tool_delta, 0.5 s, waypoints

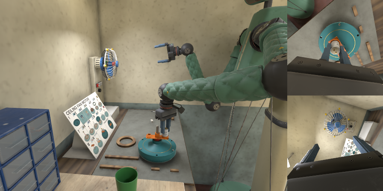R 103 56 1300, -97 17 19, 23 90 37, 110. L 113 425 830, -1 100 0, -78 -1 -63, 27. Base. Camera 1403, 0 27 96, 100 0 0

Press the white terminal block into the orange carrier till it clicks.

R500500500 L500500500500500500510 B500500500
